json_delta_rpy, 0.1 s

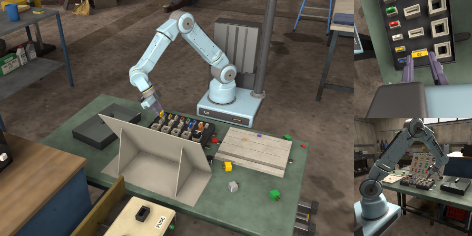R 494 -174 89, 0 56 -83, 100 -1 -1, 28. Base. Camera 1688 454 941, -76 -34 -56, -41 91 -1

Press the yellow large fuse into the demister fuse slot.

{"arm": {"position": {"x": -0.9, "y": -0.6, "z": -4.2}, "rotation": {"roll": 0.3, "pitch": -0.4, "yaw": 0.0}, "grip": 0.00}}
